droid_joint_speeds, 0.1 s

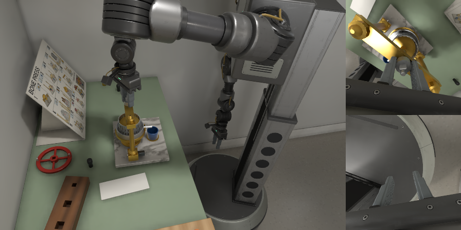R joints 5 7 -116 25 6 -5 -94, 83 -173 397, 3 24 -97, 47 -86 -19, 40. L joints 109 31 -125 114 -61 6 -139, 481 244 985, 0 0 -100, 79 -62 0, 29. Torso joints 798. Base. Camera 219 936 1572, 10 -74 -66, -98 -18 6

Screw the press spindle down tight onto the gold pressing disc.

[0.00, 0.00, 0.00, 0.00, 0.00, 0.00, 0.00, 0.64, 0.00, 0.00, -0.01, 0.00, 0.01, 0.00, -0.17, 1.00, 0.000, 0.000, 0.000, 0.00]
